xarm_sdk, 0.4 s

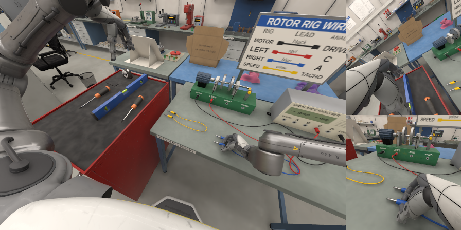R 486 -149 2, 9 49 -87, 98 -17 0, 0, tips 18 39 121, 19 62 122, 7 47 74, -11 43 66. L 568 362 389, 0 0 -100, -100 0 0, 104, tips 9 10 133, 25 -112 135, 6 -113 135, -11 -113 131. Base. Camera 130 23 565, 65 19 -74, 28 -96 0
right.set_servo_cartesian([486.3, -148.9, 2.0, 180.0, -30.0, 79.9])
right.set_gripper_position(0)
right.move_thumb(17.9, 38.9, 120.7)
right.move_index(19.4, 61.9, 122.4)
right.move_middle(7.2, 47.4, 73.6)
right.move_ring(-10.6, 43.4, 65.7)
left.set_servo_cartesian([568.3, 362.3, 388.9, 179.9, -0.1, -90.0])
left.set_gripper_position(850)
left.move_thumb(8.8, 9.9, 133.1)
left.move_index(24.9, -112.5, 134.8)
left.move_middle(6.5, -112.6, 135.3)
left.move_ring(-11.4, -113.3, 131.3)
base.move(0.0, 0.0, 0.0)

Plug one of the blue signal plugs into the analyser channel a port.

right.set_servo_cartesian([489.8, -158.3, 30.9, 181.3, -30.5, 74.5])
right.move_thumb(18.9, 55.8, 114.9)
right.move_index(22.2, 45.8, 113.4)
right.move_middle(7.2, 47.5, 68.8)
right.move_ring(-10.6, 44.6, 60.8)
left.set_servo_cartesian([569.6, 361.9, 388.5, 179.9, -0.1, -90.0])
